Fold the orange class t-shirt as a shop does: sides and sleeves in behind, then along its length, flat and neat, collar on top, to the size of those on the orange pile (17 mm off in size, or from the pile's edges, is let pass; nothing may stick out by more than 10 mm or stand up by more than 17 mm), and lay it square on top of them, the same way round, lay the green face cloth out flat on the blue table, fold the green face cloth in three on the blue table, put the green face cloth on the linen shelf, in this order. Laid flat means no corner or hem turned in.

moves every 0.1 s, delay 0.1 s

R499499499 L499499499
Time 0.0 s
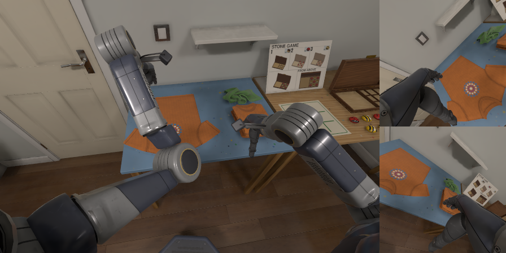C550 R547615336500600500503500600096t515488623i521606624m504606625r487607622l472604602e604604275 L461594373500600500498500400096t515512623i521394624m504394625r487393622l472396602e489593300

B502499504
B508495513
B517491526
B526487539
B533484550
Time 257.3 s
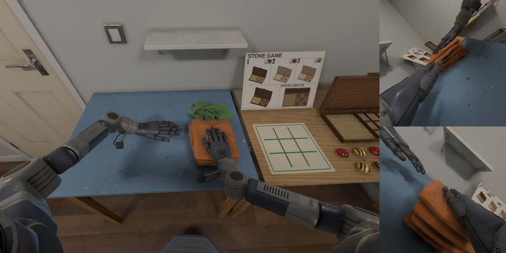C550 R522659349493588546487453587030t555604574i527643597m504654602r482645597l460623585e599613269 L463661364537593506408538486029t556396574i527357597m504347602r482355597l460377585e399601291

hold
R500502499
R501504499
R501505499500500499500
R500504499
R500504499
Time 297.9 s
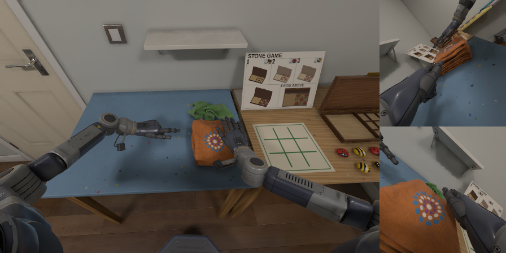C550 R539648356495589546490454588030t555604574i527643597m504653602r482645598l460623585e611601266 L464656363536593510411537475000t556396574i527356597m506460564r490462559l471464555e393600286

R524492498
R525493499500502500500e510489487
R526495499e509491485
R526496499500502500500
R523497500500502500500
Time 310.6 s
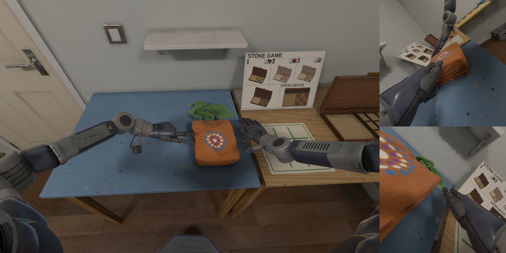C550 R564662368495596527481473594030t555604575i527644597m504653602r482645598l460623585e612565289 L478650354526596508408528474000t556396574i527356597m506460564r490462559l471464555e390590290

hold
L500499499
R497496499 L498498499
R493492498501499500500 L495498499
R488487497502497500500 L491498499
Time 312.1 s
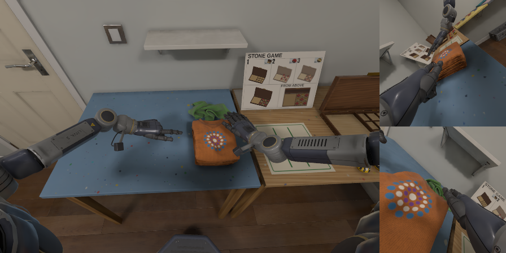C550 R544649363489594533470465589030t555604575i527644597m504653602r482645598l460623585e609560292 L465646354527596507407528474000t556396574i527356597m506460564r490462559l471464555e385588283

R479500489501497501500 L489496499
R479500488501496500500 L489496498
R480501488502496500500e497511503 L489496498
R481501487502497501500 L490496499
R482501487502498501500 L490496499
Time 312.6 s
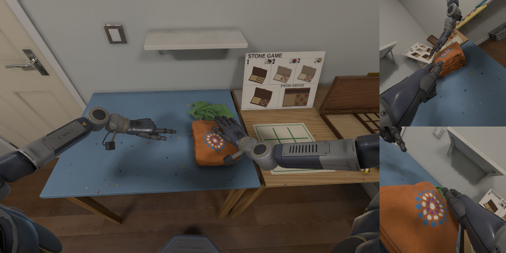C550 R533650357486592536465462585030t555604575i527644597m504653602r482645598l460623585e608565294 L459644353527596507407528474000t556396574i527356597m506460564r490462559l471464555e383587280

R482501487 L489497498
R483501488502499501500 L489497498
R483504488502499501500 L489496499
R484509488503499501500 L489496499
R487514489503500501500 L489496498
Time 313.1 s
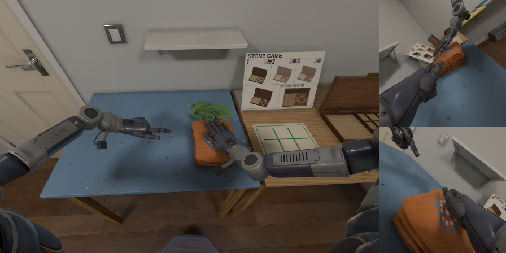C550 R523652351483591539464458583030t555604575i527644597m504653602r482645598l460623585e605572296 L453642353527596507407528475000t556396574i527356597m506460564r490462559l471464555e382586278

R490517491503500501500 L490497498
R493518494503500501500e498530492 L492498499
R496518496502500501500e501531486 L495499499
R498515498502500501500e501525487 L497499499
R500512499 L498499499
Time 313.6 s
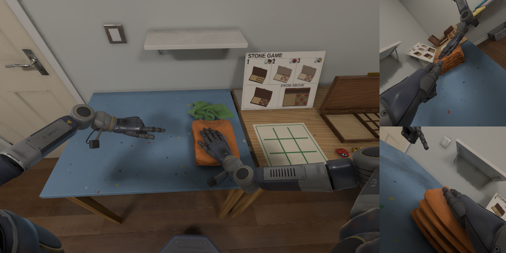C550 R519661349482588543465453581030t555604575i527644597m504653602r482645598l460623585e604587292 L449641353527596507407528475000t556396574i527356597m506460564r490462559l471464555e381586276

R500508499
hold
Rr500499500
Rt501500500i500499501
hold
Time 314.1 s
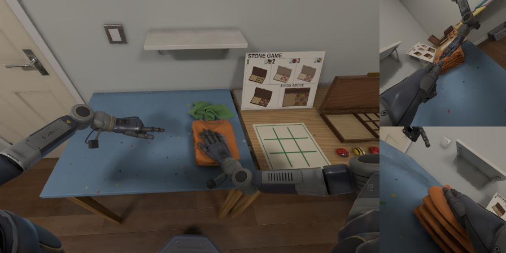C550 R519663349481588544465452581030t555604574i527644596m504654601r482645597l460623585e603589291 L448641353527596507407528474000t556396574i527356597m506460564r490462559l471464555e381586276

Rm500498502
hold
Rr500499501
Rr500499502
Ri501499501m501498502
hold
Rt500499501m501498503 L501499499
hold
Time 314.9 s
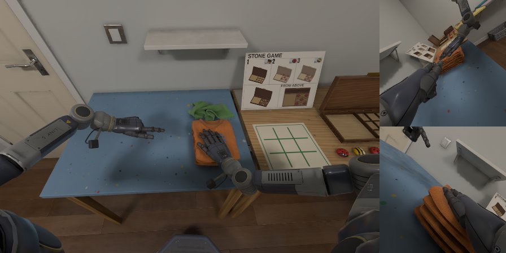C550 R519663349481588544465452581029t556604574i527643597m504654601r482645597l460623585e603589291 L448641353527596507407528474000t556396574i527356597m506460564r490462559l471464555e381586276

hold
Rl501500501
hold
hold
R501494498i500500501l500499500
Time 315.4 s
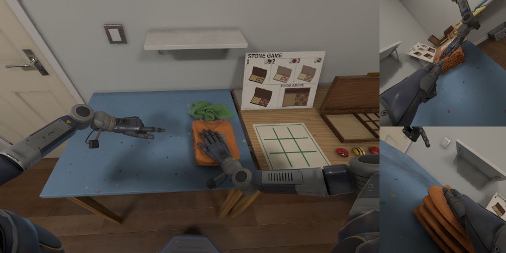C550 R519663349481588544465452581030t555604574i527643597m505654602r482645597l461623585e603589291 L448641353527596507407528474000t556396574i527356597m506460564r490462559l471464555e381586276

R502486499498499500500m500498502l500500499
R504476500l499501498
R507469501499499500500i499500500m500500499r500500499l499502498
R511468502500498500500t500501500m500501498
R515470503500497500500i500500499m500502498r500501499
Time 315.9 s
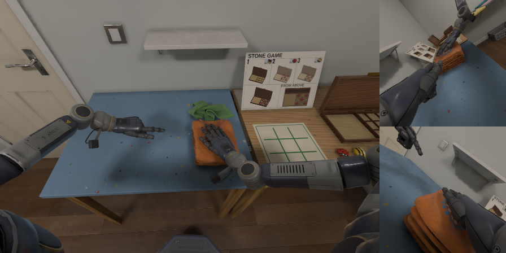C550 R522650349480589542463454581029t556603575i526643598m505652603r482644598l460623585e608577291 L448641353527596507407528474000t556396574i527356597m506460564r490462559l471464555e381586276

R519475505499497500500l500501498
R521480507499497499500t500500499i500500499
R524483510498497499500i500499500l500499500
R527484512496496498500i500499500
R529485514495496498500i500503495
